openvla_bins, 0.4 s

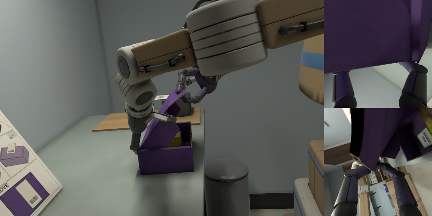R 51 -34 795, -62 47 -63, 47 86 17, 0, tips 0 -12 145, 0 1 143. L -49 66 825, 1 47 88, -28 85 -45, 86, tips 0 52 146, 0 -50 147. Base. Camera 344, -11 -96 -24

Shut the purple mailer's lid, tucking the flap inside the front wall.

122 149 134 135 114 186 0 128 128 128 128 128 128 128 128 128 128 128 128 147 128 127 128 128 128 128 128 128 128
